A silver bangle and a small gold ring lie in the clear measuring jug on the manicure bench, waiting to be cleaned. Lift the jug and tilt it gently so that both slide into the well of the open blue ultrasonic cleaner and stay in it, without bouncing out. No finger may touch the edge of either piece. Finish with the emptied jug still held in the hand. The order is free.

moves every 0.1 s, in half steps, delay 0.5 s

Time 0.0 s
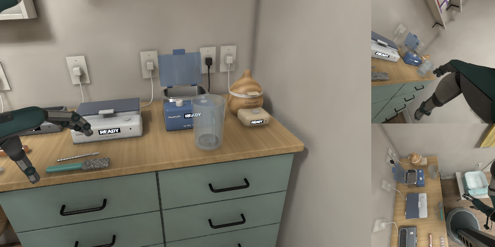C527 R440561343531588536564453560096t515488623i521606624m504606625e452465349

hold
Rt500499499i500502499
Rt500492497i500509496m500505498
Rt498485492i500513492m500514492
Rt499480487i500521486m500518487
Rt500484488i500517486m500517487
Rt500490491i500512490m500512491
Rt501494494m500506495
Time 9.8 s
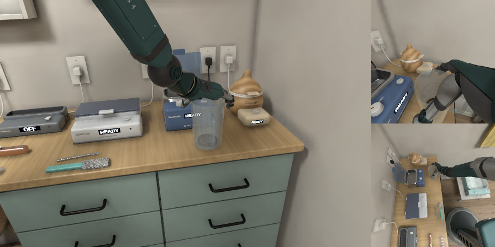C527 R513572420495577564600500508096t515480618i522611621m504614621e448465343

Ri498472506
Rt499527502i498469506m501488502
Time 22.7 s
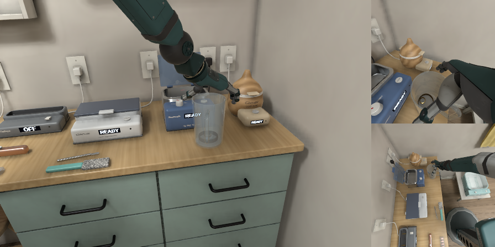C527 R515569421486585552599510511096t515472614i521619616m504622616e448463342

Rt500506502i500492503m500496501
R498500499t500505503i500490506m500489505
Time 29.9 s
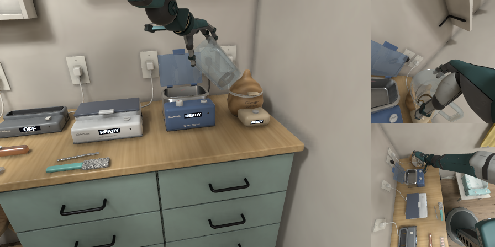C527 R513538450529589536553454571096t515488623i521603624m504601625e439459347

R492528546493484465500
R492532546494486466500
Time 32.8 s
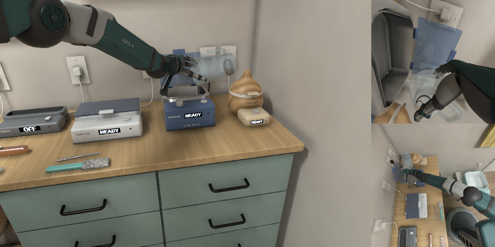C527 R510562478584540537471475592096t515486622i521601625m504599626e436505363

R496500499495498490500
R497500497495498490500
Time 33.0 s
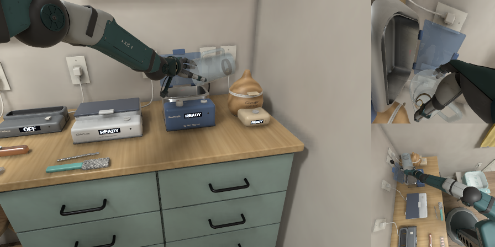C527 R510562478585537537469479593096t515486622i521601625m504599626e436505363

R497500497493498489500
R497498497493498489500
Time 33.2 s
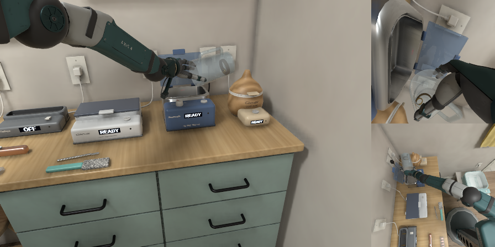C527 R509563477586535537467483593096t515487622i521601625m504600626e436505363

R497500497495498490500
R498500499495498490500
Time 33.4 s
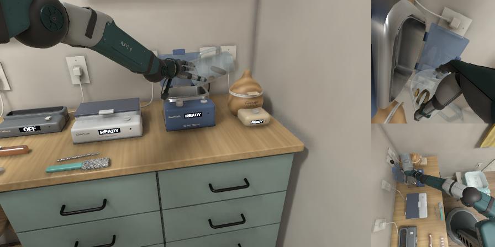C527 R509563477587532537466485593096t515487622i521602625m505600626e436505363

R498502499495498490500
R497500497495498488500t499534504i500477504m499482500
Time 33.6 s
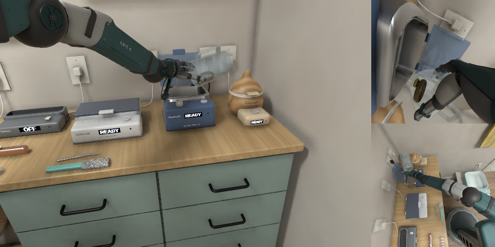C527 R508563477588530537465488593096t515487622i521602625m504600626e436505363

R495502496495498488500
R497500497493498489500
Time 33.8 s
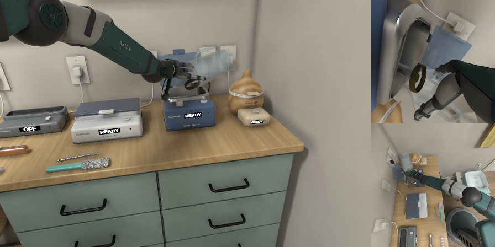C527 R508563477589528538463492593096t515487622i522602625m504600626e435504364

R497502497492498488500
R497504497493496486500
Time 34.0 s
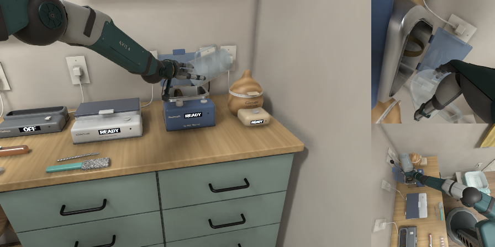C527 R508563477589525538462495592096t515487622i522602625m504600626e435504364

R497504497493498486500
R498502496495498490500
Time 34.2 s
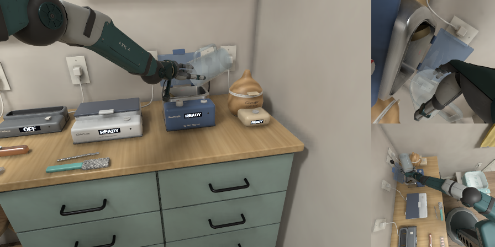C527 R507563477590522538461499592096t515487622i522602625m504600626e435504364

R500500497498498493500
R500500500498500496500
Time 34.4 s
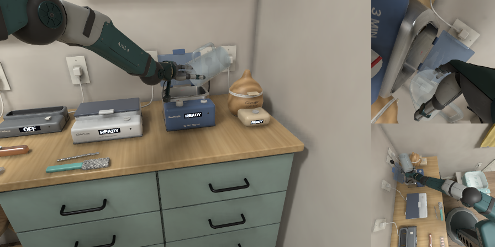C527 R507564477590520539460501592096t515486622i522603625m504600626e435504364

R500500500t499533504i499474504
hold
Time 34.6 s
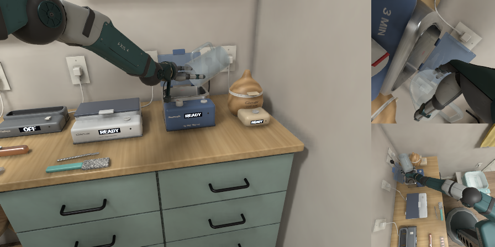C527 R507564477591516539459507591096t515486622i522603625m504600626e435504364

hold
R501494496502502504500
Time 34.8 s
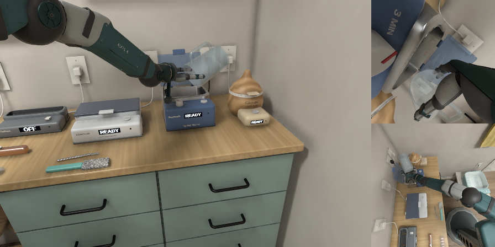C527 R506564476591514540459511590096t515486622i522603625m504600626e435504364

R502488491504502508500
R503480484506506518500
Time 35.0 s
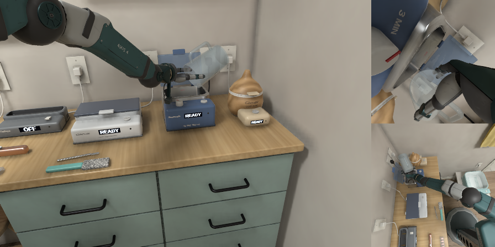C527 R506564476591512540459512590096t515486622i522603625m504600626e435504364

R502476479508508528500
R505468475510510535500
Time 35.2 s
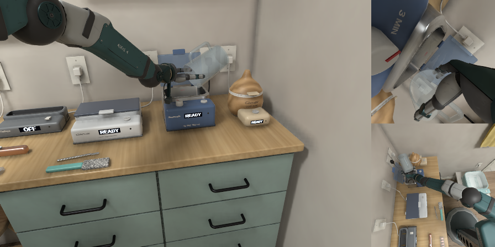C527 R506564476591512540459512590096t515486622i522603625m504600626e435504364

R505466473510512540500
R505466473512514542500
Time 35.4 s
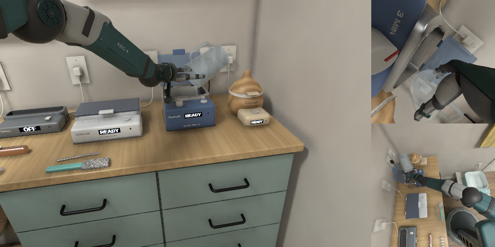C527 R507564476591514540459511591096t515486622i522603625m504600626e435503364

R505466473514516543500
R508466472514516543500
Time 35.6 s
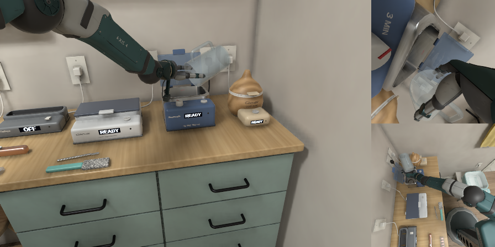C527 R507562474590520538460505592096t515486622i522603625m504600626e435499364

R508466472514518543500
R506468474512518542500
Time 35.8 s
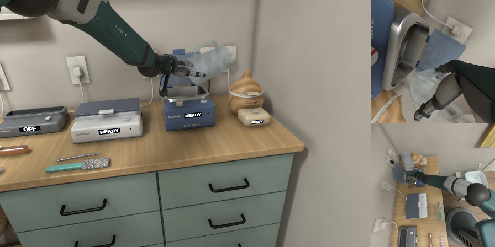C527 R507559471588531535464496593096t515486622i522603625m504600626e436492363

R505470475512518542500
R505472475513520540500
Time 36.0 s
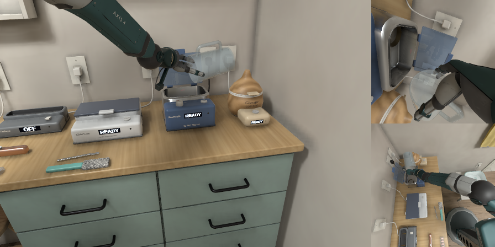C527 R507556468584543532470487595096t515486622i522603625m504600626e436486361

R506472474513522540500
R506474474513522540500
